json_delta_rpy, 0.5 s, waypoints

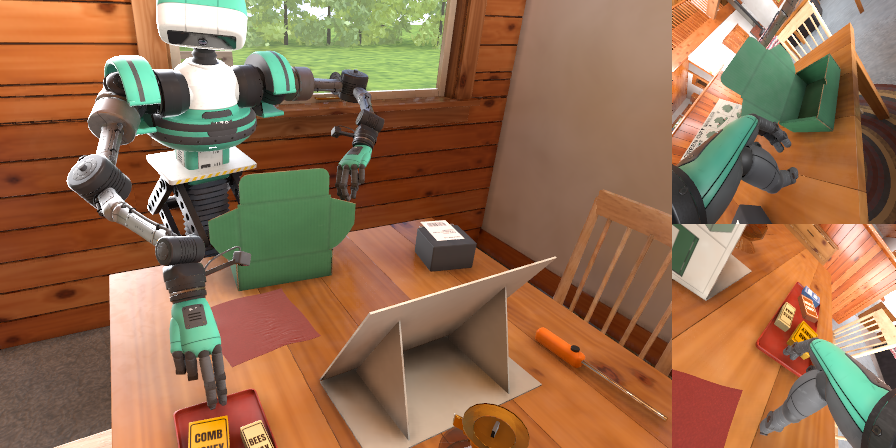R 708 -338 27, 1 -1 -100, 96 -26 1, 96, tips 15 -12 123, 24 105 124, 6 106 125, -10 40 67, -21 39 60. L 439 211 144, 22 -11 -97, -33 93 -18, 31, tips 15 -24 125, 23 -70 125, 7 -70 125, -10 -40 66, -21 -39 60. Base. Camera 1284 -562 607, -68 59 -44, 64 77 4

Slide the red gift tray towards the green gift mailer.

{"right": {"position": {"x": -0.6, "y": 0.3, "z": -8.8}, "rotation": {"roll": 0.0, "pitch": -0.1, "yaw": 0.0}, "thumb": {"thumb_x": 0.0, "thumb_y": -0.1, "thumb_z": 0.5}, "index": {"index_x": -0.1, "index_y": -0.2, "index_z": 0.7}, "middle": {"middle_x": 0.0, "middle_y": 0.1, "middle_z": 0.0}, "ring": {"ring_x": -0.1, "ring_y": 0.1, "ring_z": -0.3}, "little": {"little_x": 0.2, "little_y": 0.0, "little_z": 0.0}}, "left": {"position": {"x": 0.1, "y": -0.5, "z": 0.3}, "grip": 0.33, "thumb": {"thumb_x": 0.1, "thumb_y": -0.1, "thumb_z": 0.0}, "index": {"index_x": -0.2, "index_y": -0.5, "index_z": -0.3}, "middle": {"middle_x": 0.0, "middle_y": -0.2, "middle_z": 0.1}, "ring": {"ring_x": -0.1, "ring_y": 0.0, "ring_z": -0.3}, "little": {"little_x": 0.2, "little_y": 0.0, "little_z": 0.0}}, "base": {"forward": -0.2, "left": 0.4, "turn_left": 0.0}}
